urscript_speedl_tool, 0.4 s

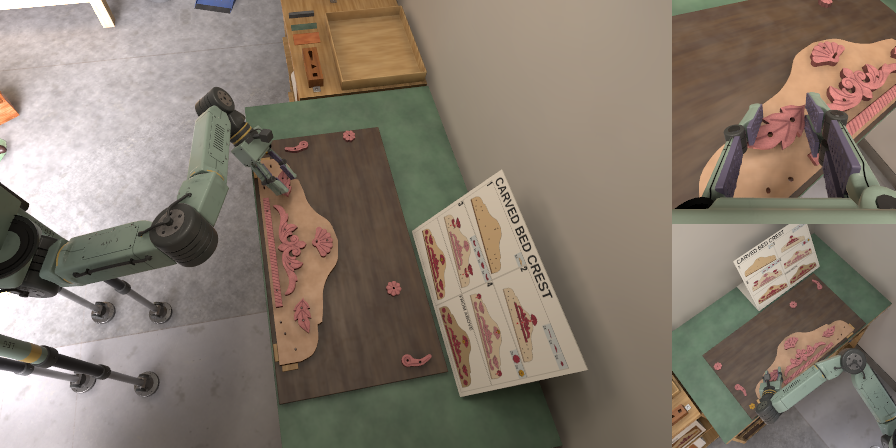R -107 919 580, 63 65 -42, -42 -16 -89, 46. Base. Camera 1004, 3 90 44, 100 -3 0

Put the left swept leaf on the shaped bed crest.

speedl(in_tool([-0.024, -0.015, 0.009, 0.00, 0.00, 0.01]), a=5)
rq_move(176)
set_base([0.000, 0.000, 0.000])
